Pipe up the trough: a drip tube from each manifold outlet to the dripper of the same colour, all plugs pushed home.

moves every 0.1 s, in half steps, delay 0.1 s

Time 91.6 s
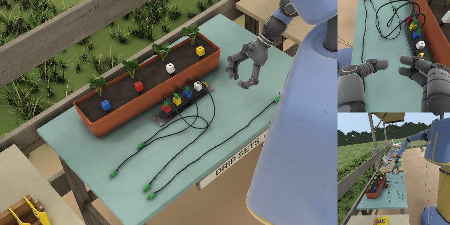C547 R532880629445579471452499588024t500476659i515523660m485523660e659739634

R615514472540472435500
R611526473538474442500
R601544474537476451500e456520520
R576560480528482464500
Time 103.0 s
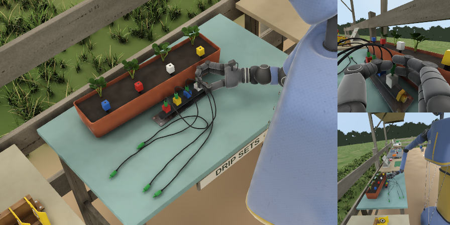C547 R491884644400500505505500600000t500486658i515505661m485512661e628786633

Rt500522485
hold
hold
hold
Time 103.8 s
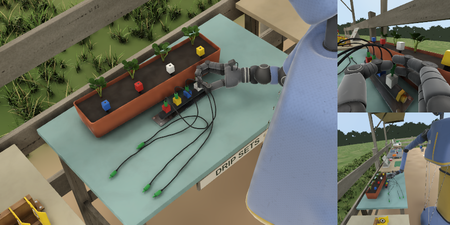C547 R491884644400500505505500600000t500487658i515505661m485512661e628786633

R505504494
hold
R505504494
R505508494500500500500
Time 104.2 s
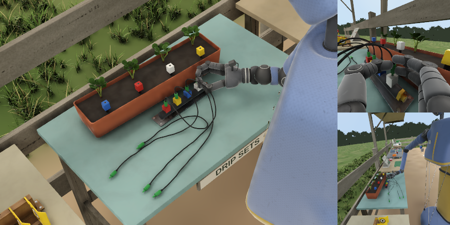C547 R492884644400500505505500600000t500487658i515505661m485512661e628786633

R505512494
R504514492
R504514492
R502518493
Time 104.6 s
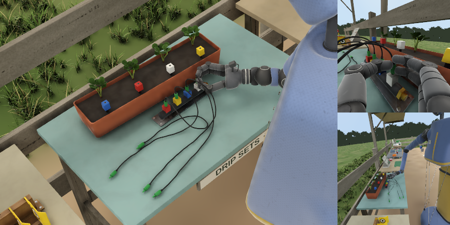C547 R492885643400499505505500600000t500487658i515505661m485513661e628787632

R502520493
R504524492
R502520493
R502524493
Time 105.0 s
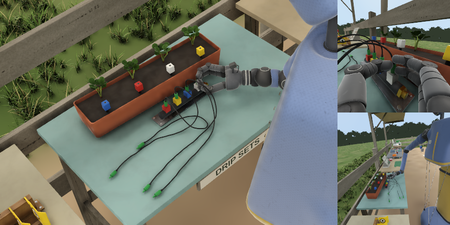C547 R492887643400499505505499600000t500487658i515505661m485513661e627789632

R502528493
R502532493
R500498500500500500500
hold
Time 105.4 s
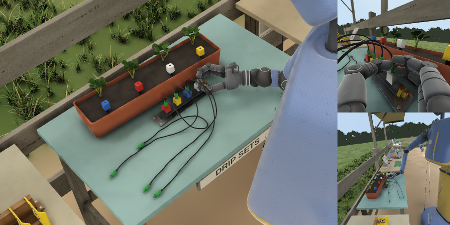C547 R492887643400499505505499600000t500487658i515505661m485513661e627790631

R497500499
hold
hold
hold
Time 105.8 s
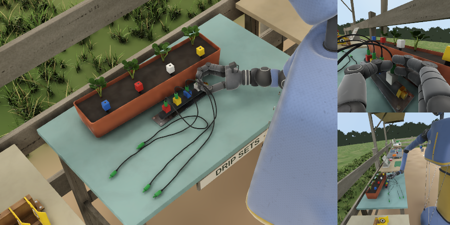C547 R492887643400499505505499600000t500486659i515505661m485512661e628789632

Rt500520486i500483488m500481489
R499498498t500509493i500496494m500493494
Rt500495500i500512498m500506498
Rt500489502i500516499m500510500
Rt500488502i500516499m500511500
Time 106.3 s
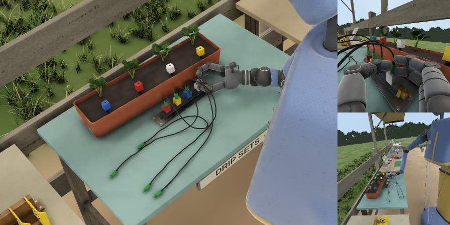C547 R492887644400499505505499600006t500484658i515511659m485515659e628789632

Rt500492500i500509501m500509501
Rt500498499m500503500
R503496495t500501499
R511496496m500499500
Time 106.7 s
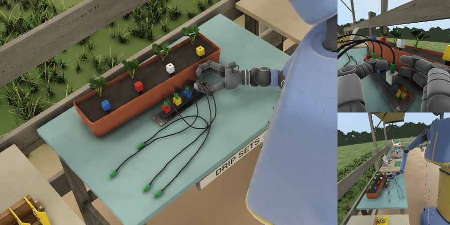C547 R492887644400499505505499600026t500475659i515523660m485524660e628789632

R524494497m500499500
R547488496501494496500
R568480495501486489500e540444514
R580462495500474481500e554404525
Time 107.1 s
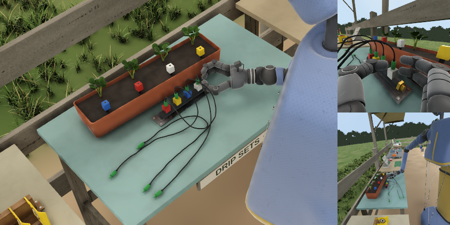C547 R499886643400501503503499600025t500476658i515523660m485523660e631786632

R582448493502464474500
R556440491504462472500
R524434488504466473500
R504430486505468475500
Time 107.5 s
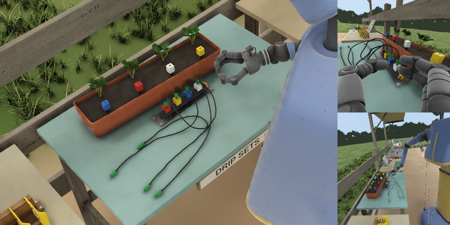C547 R512876641404518481480499598025t500476658i515523660m485523660e644763637

R498434486507468475500
R493436485509468476500
R488434483511466475500
R488434481511464475500
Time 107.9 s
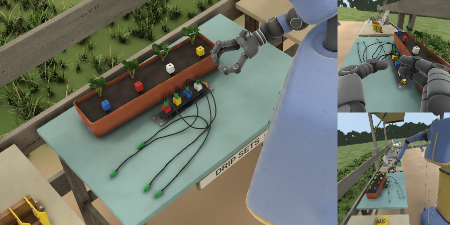C547 R512866639412532465463499593025t500476658i515523660m485523660e652746637

R483436474515462474500
R478440465516460472500
R471440455520456471500
R463446443526450471500
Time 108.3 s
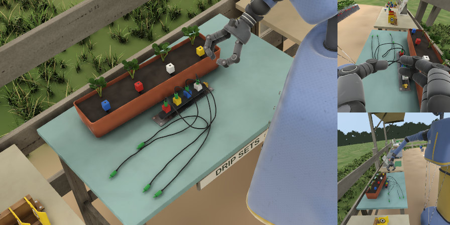C547 R509853632433553447438499578025t500476658i515523660m485523660e652738638

R457454432531446471500e394478542
R453462418537440471500
R451468411542434474500
R450478409543432478500
